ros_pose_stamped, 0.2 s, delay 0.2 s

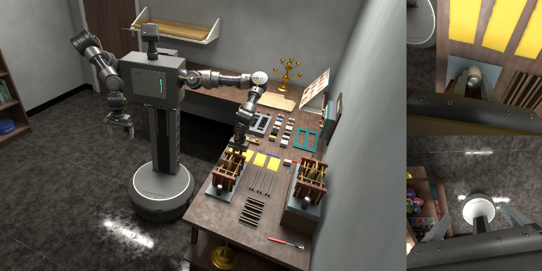R 455 -35 233, 0 0 -100, 0 -100 0, 110. L 259 586 62, 0 0 -100, 21 98 0, 29. Base. Camera 1468 586 1063, -80 -14 -58, -21 97 6
right_pose: {position: {x: 0.4553, y: -0.0354, z: 0.2333}, orientation: {x: 1.000, y: 0.000, z: 0.000, w: 0.000}}
right_gripper: {position: 0.1100}
left_pose: {position: {x: 0.2586, y: 0.5859, z: 0.0616}, orientation: {x: 0.103, y: 0.995, z: 0.000, w: 0.001}}
left_gripper: {position: 0.0286}
base: {forward: 0.0000, left: 0.0000, turn_left: 0.000}

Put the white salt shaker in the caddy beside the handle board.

right_pose: {position: {x: 0.4554, y: -0.0353, z: 0.2333}, orientation: {x: 1.000, y: 0.000, z: 0.000, w: 0.000}}
left_pose: {position: {x: 0.2592, y: 0.5854, z: 0.0648}, orientation: {x: 0.104, y: 0.995, z: 0.000, w: 0.002}}
left_gripper: {position: 0.0477}
